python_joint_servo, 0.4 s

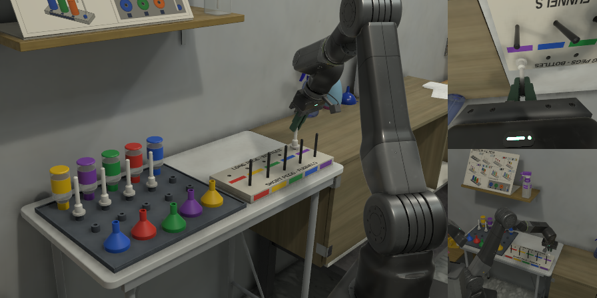R joints 43 40 71 17 48 -41, 513 -439 101, 42 -8 -90, 20 98 0, 9. Torso joints 309. Base. Camera -124 902 641, 51 -76 -39, -82 -57 2
arm.servo_j([0.749, 0.701, 1.243, 0.302, 0.839, -0.710])
arm.gripper.move(0.009)
torso.move(0.309)
base.move(0.000, 0.000, 0.000)

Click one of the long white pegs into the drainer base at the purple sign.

arm.servo_j([0.748, 0.716, 1.248, 0.307, 0.818, -0.717])
arm.gripper.move(0.000)
